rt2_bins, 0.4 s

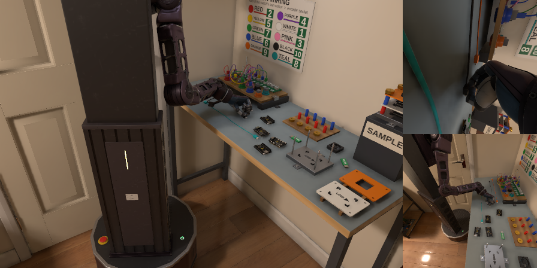R 107 -484 804, -60 -47 -64, 62 -78 -1, 0, tips 10 33 85, 17 41 88, 6 37 60, -8 34 53, -18 33 48. Base. Camera -1058 -228 1446, 85 -4 -53, -4 -100 1

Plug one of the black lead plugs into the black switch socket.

0 128 128 128 128 128 128 255 128 132 128 129 126 128 128 128 126 128 128 126 128 128 126 128 128 128
